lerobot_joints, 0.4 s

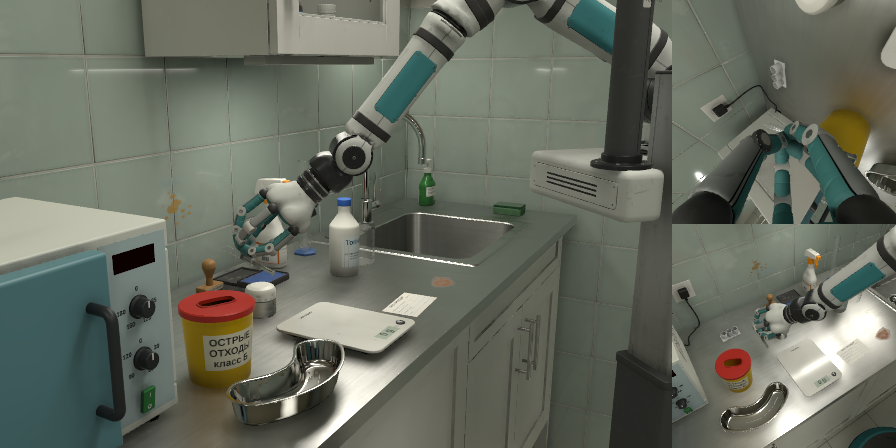R joints -80 50 92 -5 -12 -92, 194 757 178, 12 75 -65, -99 8 -9, 0, tips 0 1 144, 11 -1 148, 1 11 140, -8 7 142, -11 -4 141. Torso joints 883. Camera -957 875 490, 94 -24 -23, -24 -97 -1
{"j1.pos": -79.6, "j2.pos": 49.8, "j3.pos": 92.5, "j4.pos": -5.1, "j5.pos": -12.3, "j6.pos": -92.4, "grip.pos": 0, "thumb_x.pos": 0.0, "thumb_y.pos": 0.6, "thumb_z.pos": 143.6, "index_x.pos": 10.5, "index_y.pos": -0.9, "index_z.pos": 147.7, "middle_x.pos": 1.4, "middle_y.pos": 11.1, "middle_z.pos": 140.5, "ring_x.pos": -8.3, "ring_y.pos": 7.0, "ring_z.pos": 141.6, "little_x.pos": -10.7, "little_y.pos": -4.2, "little_z.pos": 141.2, "t1.pos": 882.8}

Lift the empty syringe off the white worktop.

{"j1.pos": -74.1, "j2.pos": 48.0, "j3.pos": 97.3, "j4.pos": -6.4, "j5.pos": -4.0, "j6.pos": -98.1, "grip.pos": 5, "thumb_x.pos": 0.0, "thumb_y.pos": 17.5, "thumb_z.pos": 130.6, "index_x.pos": -22.3, "index_y.pos": 7.7, "index_z.pos": 119.9, "middle_x.pos": -5.2, "middle_y.pos": -7.4, "middle_z.pos": 127.1, "ring_x.pos": 5.9, "ring_y.pos": -8.5, "ring_z.pos": 126.7, "little_x.pos": 7.0, "little_y.pos": 2.2, "little_z.pos": 127.4, "t1.pos": 882.9}
